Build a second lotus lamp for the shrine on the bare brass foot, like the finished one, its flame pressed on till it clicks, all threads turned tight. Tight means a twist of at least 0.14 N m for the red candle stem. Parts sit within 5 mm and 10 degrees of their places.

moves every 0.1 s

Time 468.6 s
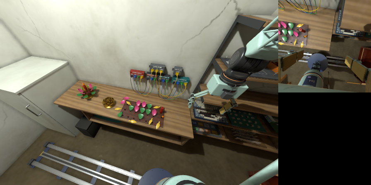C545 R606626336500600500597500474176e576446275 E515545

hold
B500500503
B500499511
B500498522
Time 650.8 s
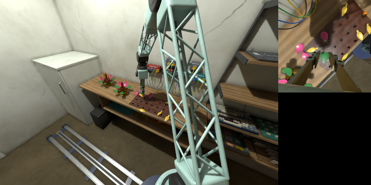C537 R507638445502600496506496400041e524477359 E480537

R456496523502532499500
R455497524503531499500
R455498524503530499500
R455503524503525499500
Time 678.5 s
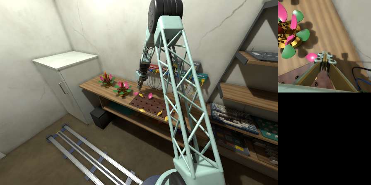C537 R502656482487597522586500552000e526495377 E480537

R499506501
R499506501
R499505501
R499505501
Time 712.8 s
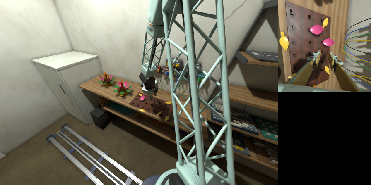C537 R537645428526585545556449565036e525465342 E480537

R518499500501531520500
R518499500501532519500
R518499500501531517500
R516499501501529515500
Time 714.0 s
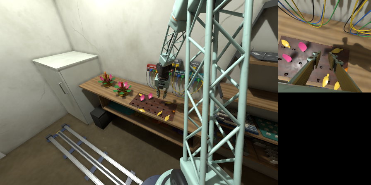C537 R556643429512597521588499452036e544465343 E480537

R518500500498535511500
R519500501497535510500
R519501501496535509500
R520501501495535508500
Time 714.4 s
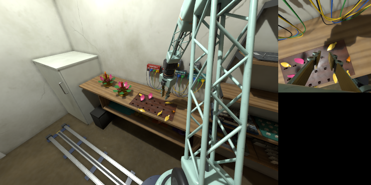C537 R564643429506599512553506415036e551467345 E480537

R521502500495536507500
R523504500495535506500
R525507500495532504500
R525510500496527503500
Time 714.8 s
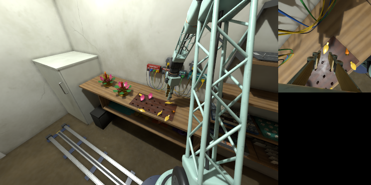C537 R574645429501600502507502400036e559470350 E480537

R522515500497519502500
R516518499498512501500
R508517500
R503512500500502499500
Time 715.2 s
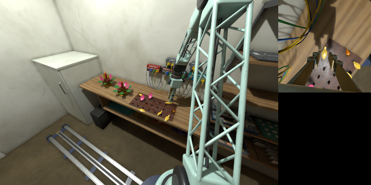C537 R579652429499600499491499400036e565475356 E480537

R500507500
R500504500
hold
hold
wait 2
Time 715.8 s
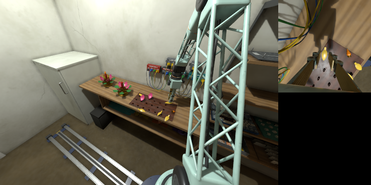C537 R580654429500600500491500400036e565476357 E480537

hold
R500502500
R501506499
R501511499
R500515500
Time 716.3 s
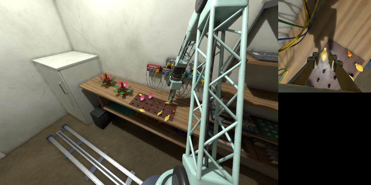C537 R580657429500600500491500400036e565477358 E480537

R500515500
R500513500
R500508500
R500507500
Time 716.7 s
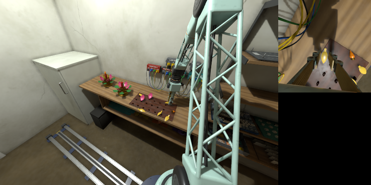C537 R580661429500600500491500400036e566480362 E480537

R500504500
R500502500
R500501500500500500490
R500501500500500500486
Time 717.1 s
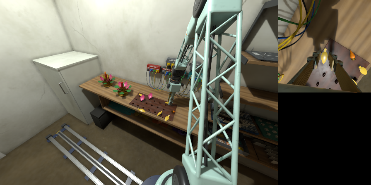C537 R580662429500600500491500400035e566481362 E480537

hold
hold
R500501500
hold
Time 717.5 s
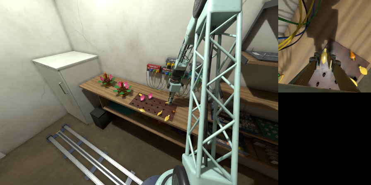C537 R580662429500600500491500400024e566481362 E480537

hold
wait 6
R500495500
R499488500
R493479503
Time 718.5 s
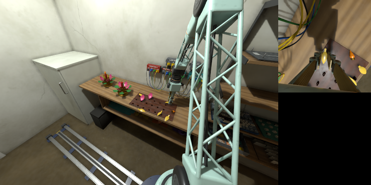C537 R580660429500600500491500400024e566480361 E480537

R486474506
R475472510
R466474513
R455478518499499500500
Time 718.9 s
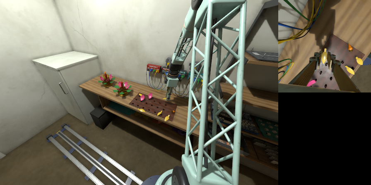C537 R570649432500600500491500400024e559475356 E480537

R448479521500498500500
R444481523
R443481522500498501500
R442482523
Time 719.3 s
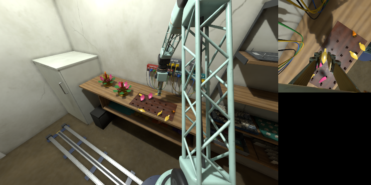C537 R548641441502600500493500400024e546474356 E480537

R442483523500498502500
R442483523501498502500
R443483523501498502500
R443482522501498501500
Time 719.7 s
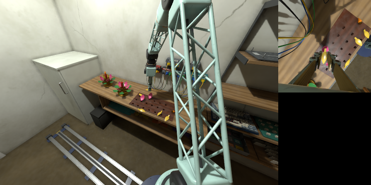C537 R525633451501600500496500400024e533476359 E480537

R443482523500498501500
R443482522500498502500
R443483523501498502500
R443482523501498502500
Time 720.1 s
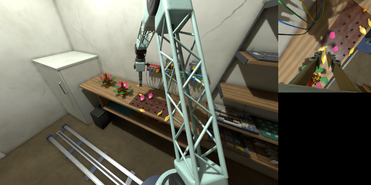C537 R501626460502600499498499400024e522480362 E480537

R443483523
R445485523501498502500
R446486521
R452493519501499501500
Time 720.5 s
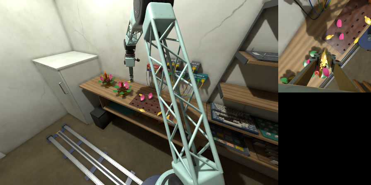C537 R478619469501600499501499400024e510487366 E480537

R460500516
R472509513
R483514508
R493517504
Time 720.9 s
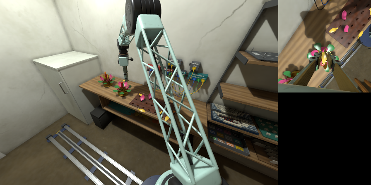C537 R465621474502600499501499400024e502494371 E480537

R498518501
R500516500
R499514501
R497512500
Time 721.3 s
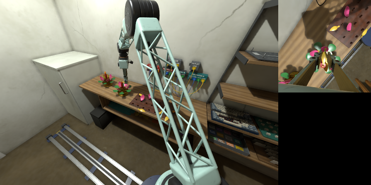C537 R465627475501600500501500400024e502497373 E480537

R495512500
R492511500
R491510500
R490507500
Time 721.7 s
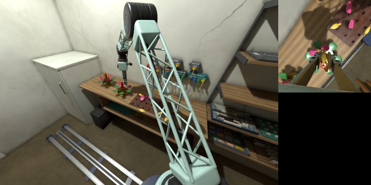C537 R462632475501600500501500400024e500499374 E480537

R490505500
R492503500
R495502500500500501500
R499501500500499504500
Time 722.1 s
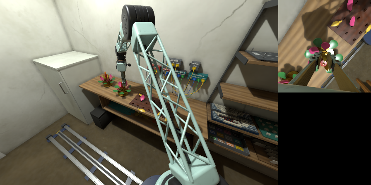C537 R459633474500600500501500400024e498500375 E480537

R501501500500498508500
R504501500500498513500
R505501500500497518500
R507501501500496521500
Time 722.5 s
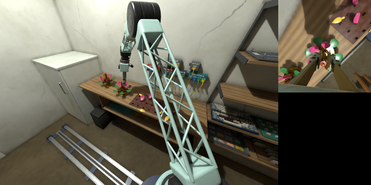C537 R460634474485599500504500400024e505497375 E480537

R507501501500496522500
R506502501500497522500
R505502500500497521500
R505502501500497517500
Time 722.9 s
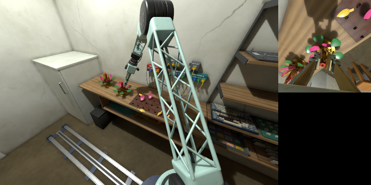C537 R462635475458591499509503400024e518496377 E480537

R503501501500498513500
R502500501500499508500
R501500500500499505500
hold
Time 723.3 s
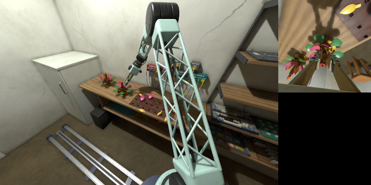C537 R463635475447585498511505401024e524497380 E480537

hold
hold
hold
hold
R500500499500504500500
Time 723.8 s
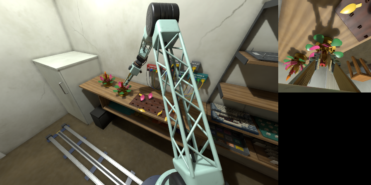C537 R463635475446584498511505401024e524498380 E480537

R500500497500508499500
R501499492500516498500
R501500490499523497500
R500499488499526496500
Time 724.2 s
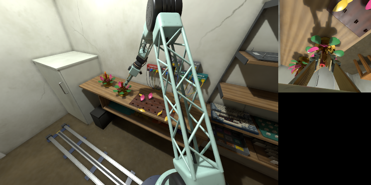C537 R463635473448585508490504401024e523491374 E480537

R500500490499524496500
R500499492500518496500
R500500495500513497500
R499500497499507498500
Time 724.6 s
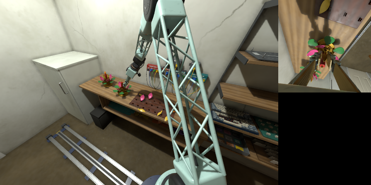C537 R463635469456587521463504407024e520483365 E480537

R500500498499504499500
hold
hold
hold
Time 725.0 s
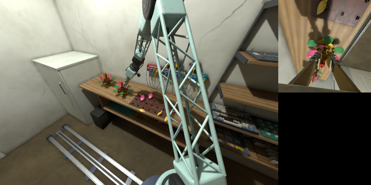C537 R463635469457588522460504408024e519482364 E480537

hold
hold
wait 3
R500501501
R500502501501500500500
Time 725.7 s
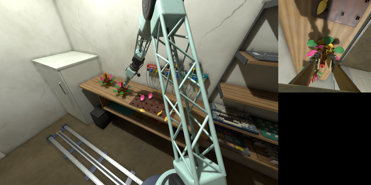C537 R463635469457588522460504408024e519483364 E480537

R501503500
R500504499
R500505500
R500506500
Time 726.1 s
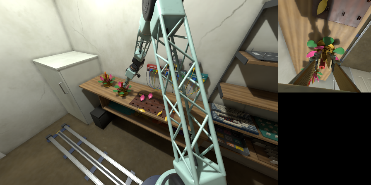C537 R463637469457587523460505408024e519483364 E480537

R500506500
R500507500
R500509500
R499500500
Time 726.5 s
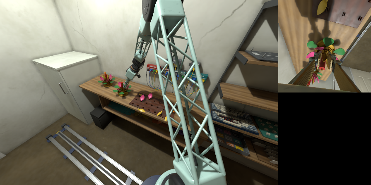C537 R463638469457587523460505408027e519484365 E480537

hold
R499498500500500500494
hold
hold
